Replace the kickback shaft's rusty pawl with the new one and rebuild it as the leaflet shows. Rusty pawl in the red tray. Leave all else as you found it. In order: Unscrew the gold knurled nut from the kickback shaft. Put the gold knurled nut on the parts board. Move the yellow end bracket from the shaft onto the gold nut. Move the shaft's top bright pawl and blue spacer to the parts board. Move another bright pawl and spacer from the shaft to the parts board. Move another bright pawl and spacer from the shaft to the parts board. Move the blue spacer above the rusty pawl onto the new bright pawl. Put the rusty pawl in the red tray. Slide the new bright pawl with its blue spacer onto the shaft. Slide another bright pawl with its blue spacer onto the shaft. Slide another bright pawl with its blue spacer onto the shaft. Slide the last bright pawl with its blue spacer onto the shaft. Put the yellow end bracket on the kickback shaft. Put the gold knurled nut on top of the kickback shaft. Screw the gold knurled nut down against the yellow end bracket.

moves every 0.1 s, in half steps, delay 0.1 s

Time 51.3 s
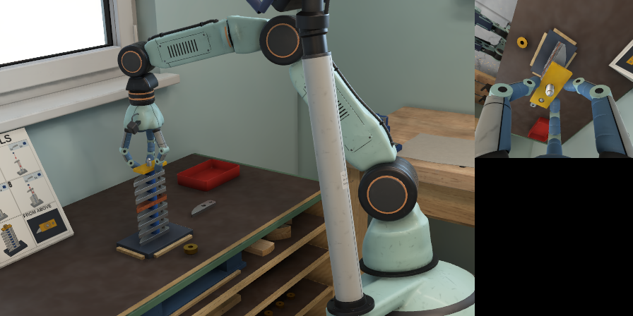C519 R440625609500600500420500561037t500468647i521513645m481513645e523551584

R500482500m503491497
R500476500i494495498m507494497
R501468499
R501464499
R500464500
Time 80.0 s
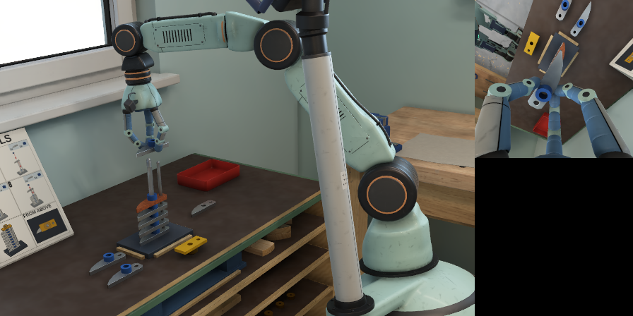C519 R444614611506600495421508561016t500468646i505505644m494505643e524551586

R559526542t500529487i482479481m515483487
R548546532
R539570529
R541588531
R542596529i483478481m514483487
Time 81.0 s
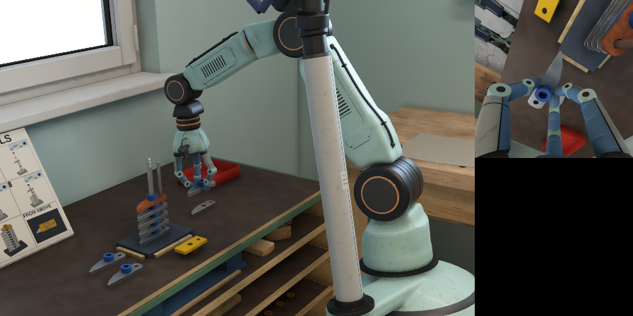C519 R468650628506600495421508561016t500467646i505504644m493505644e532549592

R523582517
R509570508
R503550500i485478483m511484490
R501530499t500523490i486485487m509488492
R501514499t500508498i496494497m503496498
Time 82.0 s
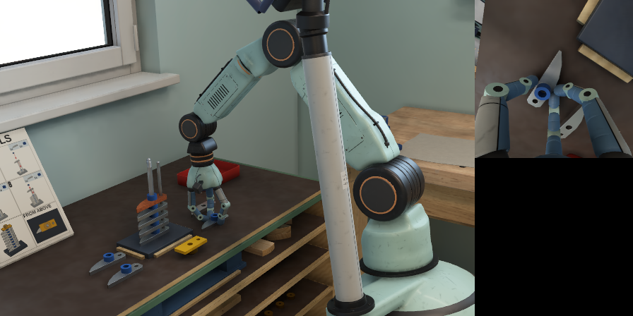C519 R474673632506600496421508561023t500462646i507506643m491506643e527555598

Rt500494501i533518502m469517502
R500502500t500507501i511505503m490505503
R500488500t500512500i500500502m501500502
R499468499t500512500i493496502m508496502
R491436492t500513500i492495501m508495501
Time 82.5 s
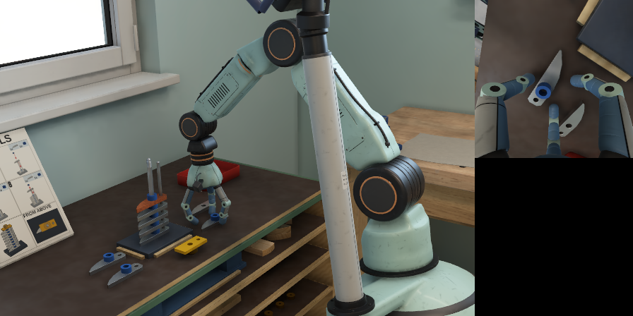C519 R474671632506600496421508561061t500459647i533519646m467519646e527554598

R482412486500500500500t500507498i492496498m507495498
R473402479501500501500t500504500i497498500m503498500
R466402471503500503500t500507498i491495497m509495497
R461402468t500516495i481489492m519489492
R462406469500500503500t500504499i495497499m505497499
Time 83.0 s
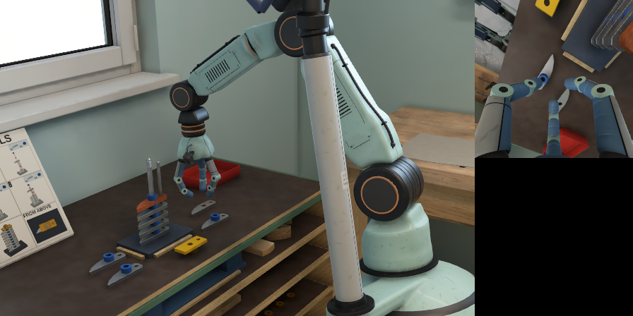C519 R467646627504600497421505561033t500474645i521512645m479512645e534546589

R462408469500500503500t500495502i507504503m493504503
R461406468501500501500
R455412465503500503500
R448424460
R436442450501500501500
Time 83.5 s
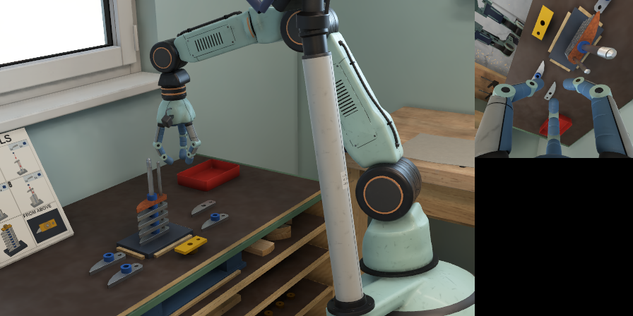C519 R456622618502600499421502561038t500473646i523514646m477513646e534545585

R430466445501500501500
R439486453500500503500
R459496466500500503500
R481500485
hold
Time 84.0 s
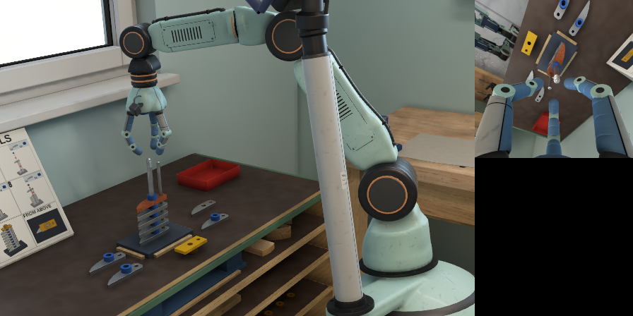C519 R442615606500600500421500561039t500472646i524514646m476513647e525549583

hold
hold
R500512500
R500528500
R500550500
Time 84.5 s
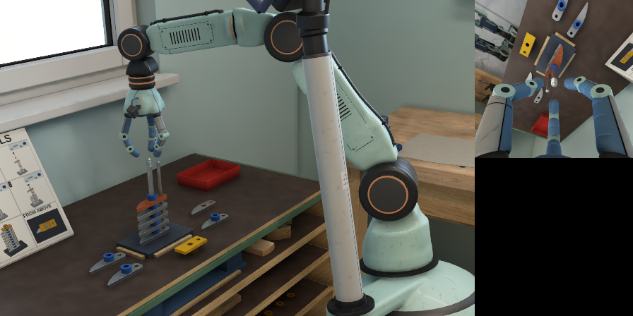C519 R441618606500600500421500561039t500472646i524514646m476513647e525549583

R500564500
R500574500
R501574501
R501572501
R500564500t500505500i496498500m504498500
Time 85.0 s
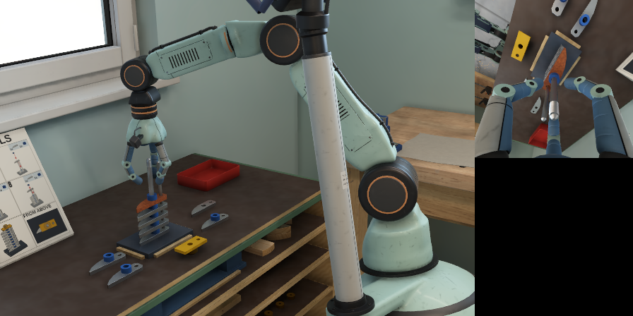C519 R442637606500600500421500561039t500472646i524514646m476513647e523551584

R500544500
R500526500t500505500i496497500m505498500
R500512500t500505500i496497500m505498500
Rt500505500i496497500m504497500
Rt500505500i496498500m504497500
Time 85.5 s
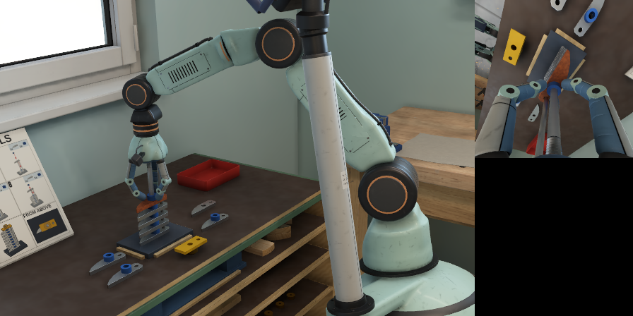C519 R442644606500600500421500561026t500479646i519511647m482511647e521553585

Rt500505500i495498500m504497500
Rt500502500i495498500m505497500
Ri498499499m502499499
Rt500505498i494496497m506497497
Rt500508496i490494494m510495494
Rt500509496i489494494m511494494
hold
Rt500508496
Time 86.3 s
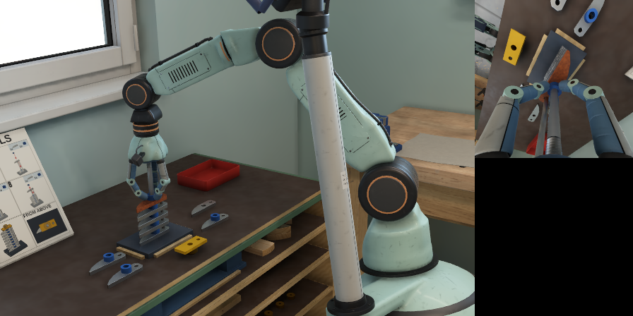C519 R442644606500600500421500561018t500483646i515509646m485508646e521553585

hold
R500496500
R500482500
R500464500
R500444500
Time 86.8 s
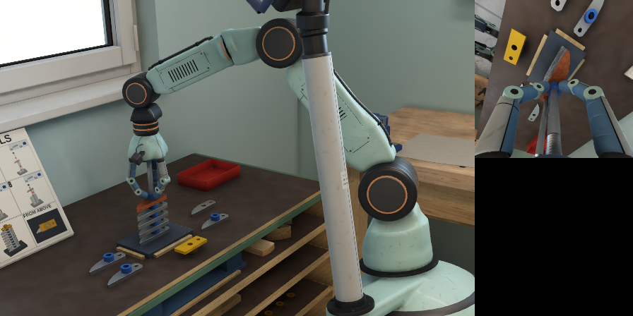C519 R442641606500600500421500561018t500484646i515509646m485508646e522552584

R500432500
R500428500
R500430500
R500428500
R501434501
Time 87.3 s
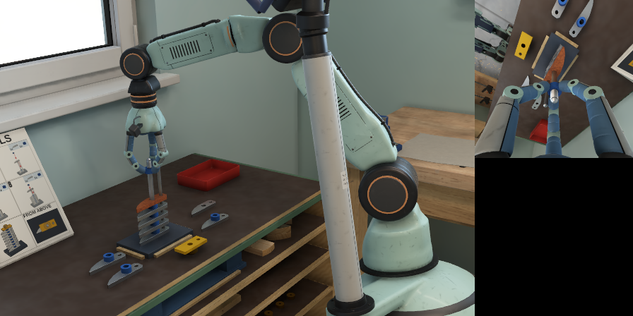C519 R442623606500600500421500561018t500484646i515509646m485508646e525549583

R505454509
R510480520
R523512541
R533540559
R540558569
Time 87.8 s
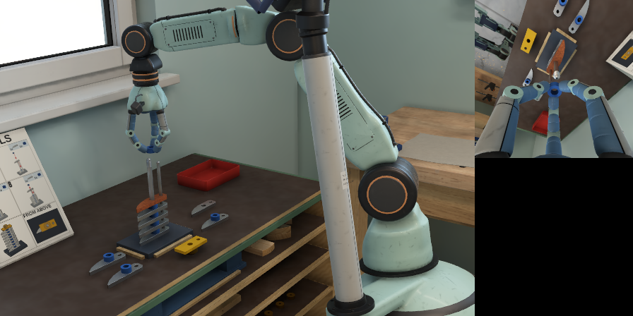C519 R445617613500600500421500561018t500484646i515509646m485508646e528548585

R541564573
R542568575i490493495
R542570575
R543568572
R542570575
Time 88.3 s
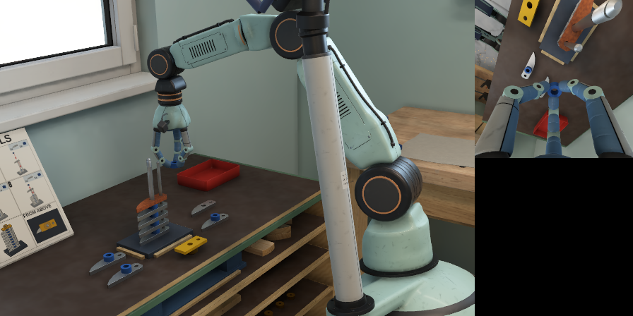C519 R457635633500600499421500561018t500484646i515509646m485508646e530550592

R542570575
R542570575
R537566566
R532560554
R519552534
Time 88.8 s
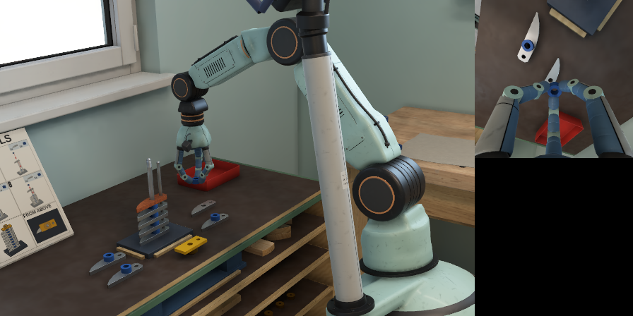C519 R468654652500600499421501561018t500484646i515508646m485508646e529555602

R508542515
R503522503
R501506499
hold
hold
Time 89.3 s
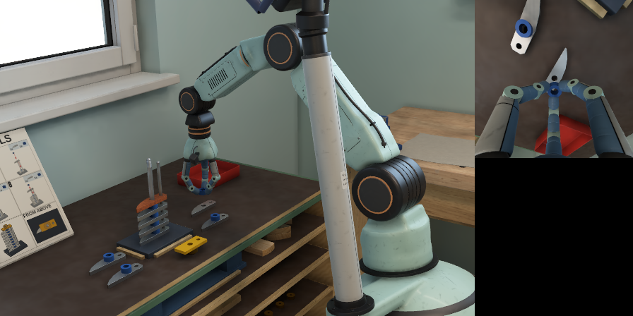C519 R470661655500600500421500561018t500484646i515508646m485508646e528557604

R499510499
R499520499
R500526500
R501524499
R501522499
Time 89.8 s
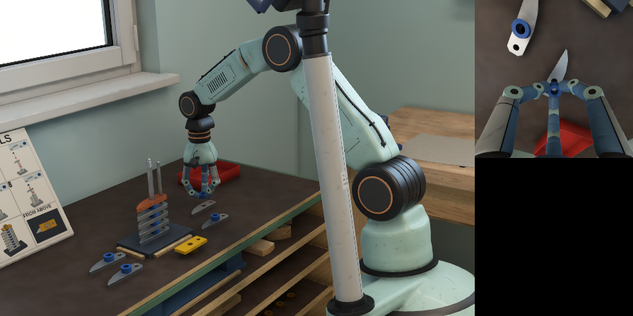C519 R470665654500600500421500561018t500484646i515508646m485508646e526559605

R500518500
R500516500
R500514500
R500510500
hold
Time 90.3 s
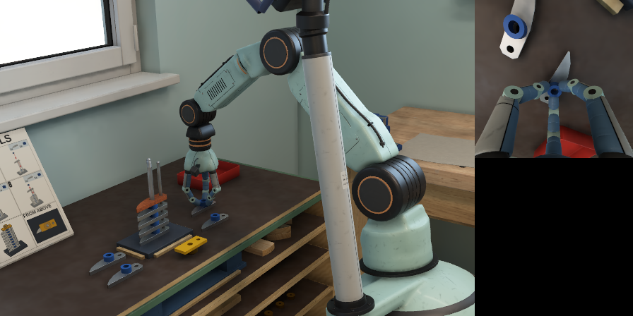C519 R470669654500600500421500561018t500484646i515508646m485508646e525560606

hold
R500500500t500504498i495497497m505497497
R500498500t500499500i499500500m501500500
Rt500498500i502501500m498501500
Rt500496500i503502500m497502500
Rt500490500i509505500m491506500
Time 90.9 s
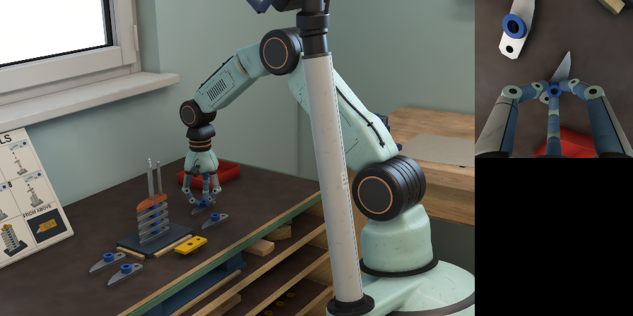C519 R470669654500600500421500561023t500481646i517510647m484509646e525560606

Rt500482500i515509500m484510500
Rm486508500
Ri508505500
Rt500499500i501501500m498501500
R499490499t500497500i503502500m497502500
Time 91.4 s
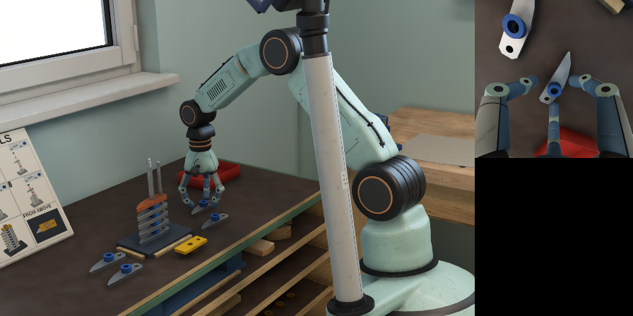C519 R470669654500600500421500561057t500463646i531518647m469518647e525560606

R499476499
R494460490503500500500
R486448475504500496500
R473440457507500493500
R462436443509500492500
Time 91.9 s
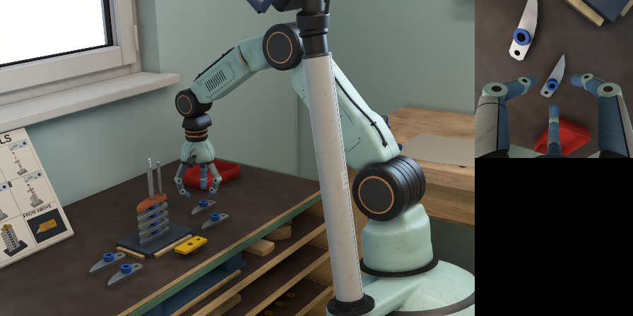C519 R466658649502600503421500561062t500461646i534519647m466520647e527556600

R457434437510500491500
R457434437512500489500
R457432434512500489500
R458434435512500492500
R457434437512500492500
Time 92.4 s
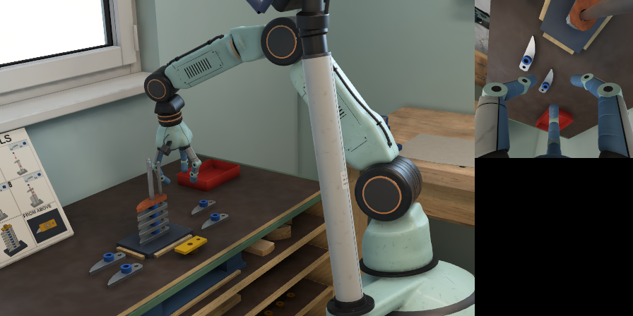C519 R455640632511598514421500561062t500461646i534520647m466520647e525552590

R457434437510500491500
R456434435510500491500
R458436438510500491500
R458436438510500491500
R458438438510500491500
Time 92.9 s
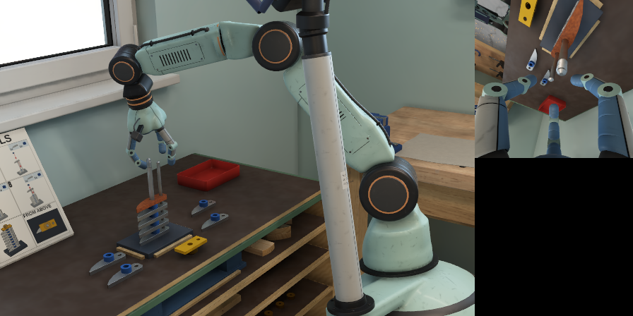C519 R444621615518595525421500561062t500461646i534520647m466520647e517555582

R465450448509500492500
R475466463507500493500
R487482479
hold
R499500499
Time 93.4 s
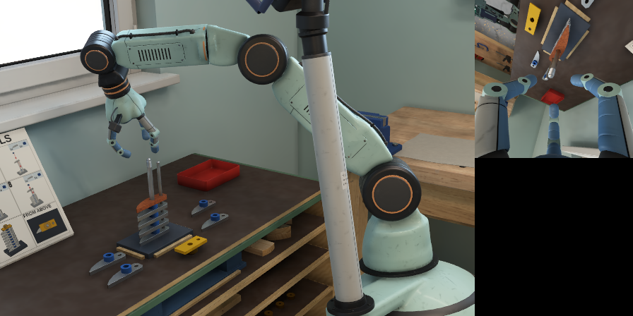C519 R438613607523593530421500561062t500461646i534520647m466520647e510559577

hold
hold
R500510500
R500522500
R499544501
R499564501
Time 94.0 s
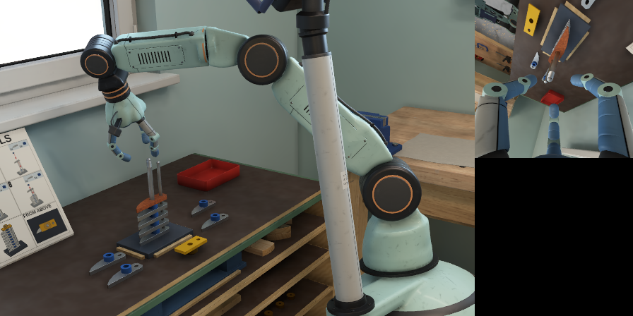C519 R438618606523593530421500561062t500461646i534520647m466520647e510559577

R500578500
R500582500
R500580500
R500584500
R500572500
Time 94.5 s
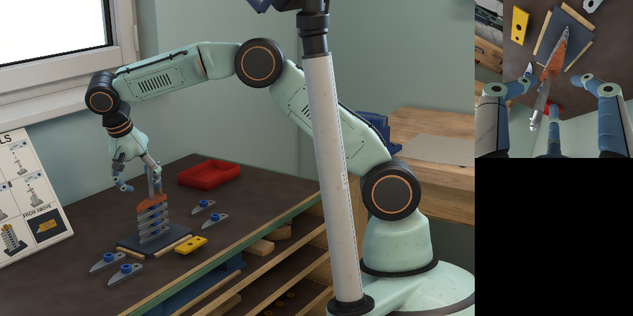C519 R438638606523593530421500561062t500461646i534520647m466520647e509561578

R500552500500500500500
R500528500
R500512500
hold
Rt500501500i499499500m501499500
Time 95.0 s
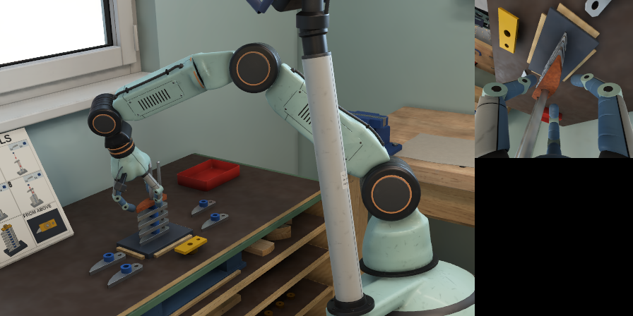C519 R438647607523593530421500561062t500461646i534519647m466520647e506564579

Rt500505500i495497500m504497500
hold
Rt500505500i495498500m504498500
Rt500505500i495498500m504498500
Rt500504500i495497500m504498500
Rt500499500i496497500m504498500
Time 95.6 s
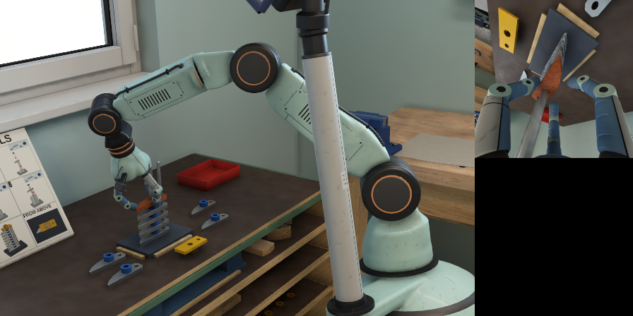C519 R438647606523593530421500561047t500468647i527516647m472516646e506564579

Rt500499500i496497500m504498500
Rt500499500i496497500m504498500
Ri495498500m504498500
Ri495498500m504498500
Ri495498500m504498500
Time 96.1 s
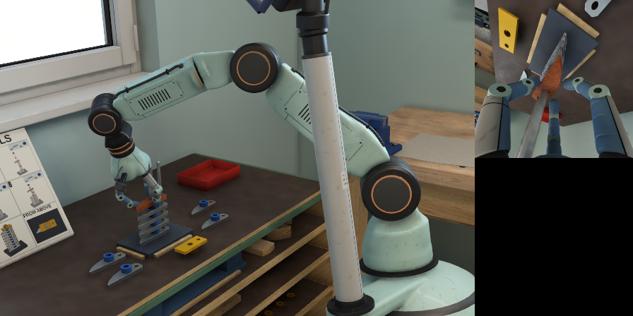C519 R438647607523593530421500561039t500466647i520512647m478513646e506564579

Ri496497500m504497500
Ri496497500m504497500
Ri495497500m504497500
Ri495497500m504498500
Ri495497500m504498500
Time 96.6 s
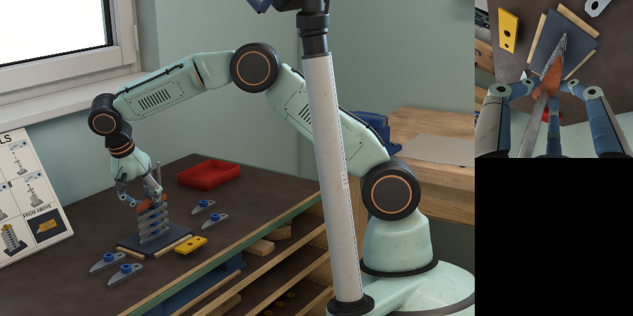C519 R438647607523593530421500561031t500466647i515508647m483510647e506564579

Ri495497500m504498500
Ri497498500m505497500
Ri500500499m505497500
Rt500506498i492495495m506496496
Rt500517494i480488486m517489488
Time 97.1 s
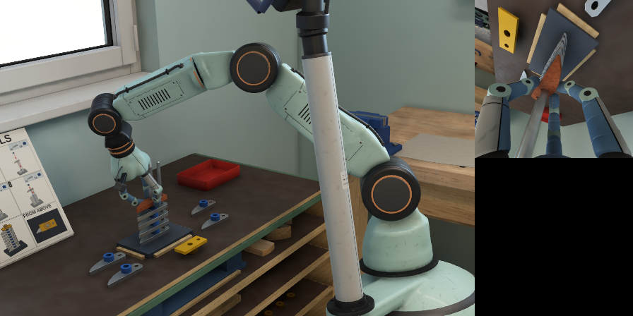C519 R438647607523593530421500561025t500466647i511507647m488508647e506564579

Rt500526489i471483477m526484478
Rt500528488i474482477m524483480
Rt500528487i478482480m518484484
Rt500528488i479482481m521484481
Ri479481481
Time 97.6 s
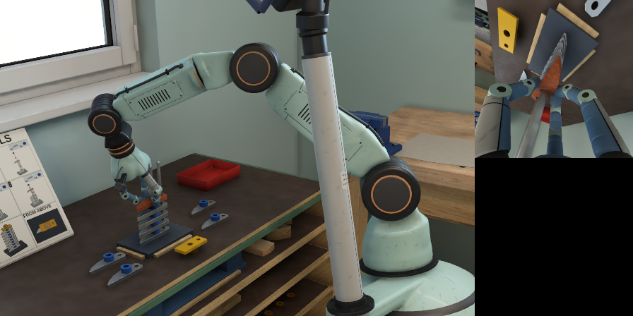C519 R438648607523593530421500561015t500468646i504506644m496506642e506564579

hold
hold
hold
hold
Ri479480480
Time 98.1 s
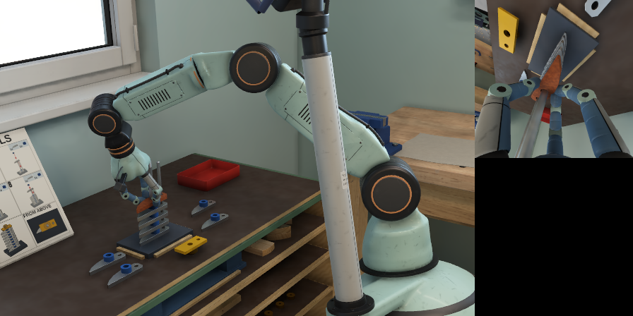C519 R438647607523593530421500561015t500468646i505505644m496506642e506564579

hold
R500498500
hold
R501494499
R501480499t500527488i479479480
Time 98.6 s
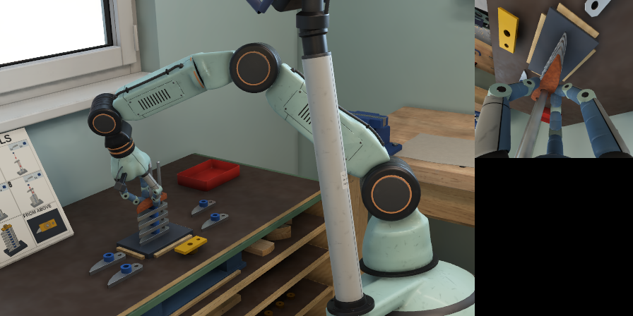C519 R438647607523593530421500561015t500468646i505505645m497506642e506564579

R501462499
R501444499
R501434499
R501430499
R500428500i480478480m519484482
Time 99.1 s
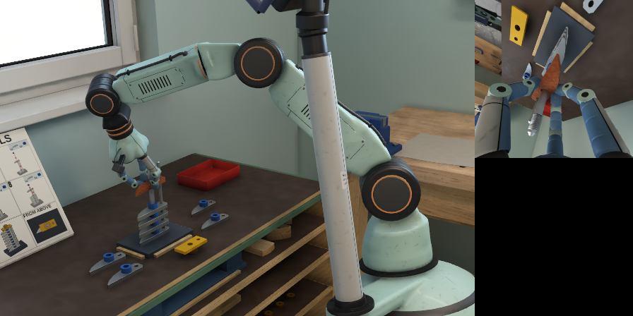C519 R438633607523593530421500561015t500468646i506505645m497506642e509561578

R500430500
R501432499
R503436503
R505446509
R508468527500496500500
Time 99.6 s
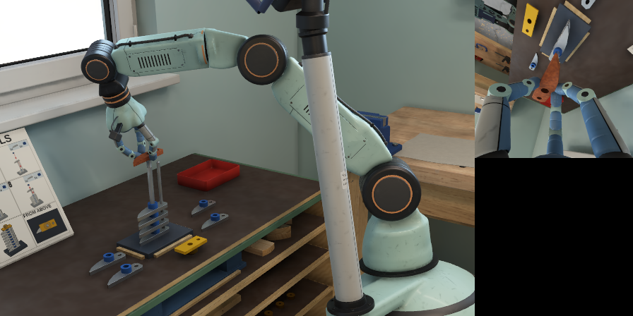C519 R438615607523593530421500561015t500468646i507504646m498506642e510559577

R513490547500492500500
R521510572500490500500
R528522588500488500500
R530528597500486500500
R530530597500486500500
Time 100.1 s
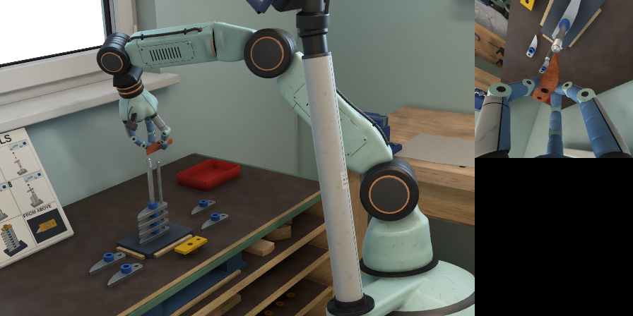C519 R444618627520593531415500553015t500468646i507504646m498506642e516557584

R530530597501486499500
R529530595501486499500
R530532597501486501500
R530532597501486501500
R530532597500484500500
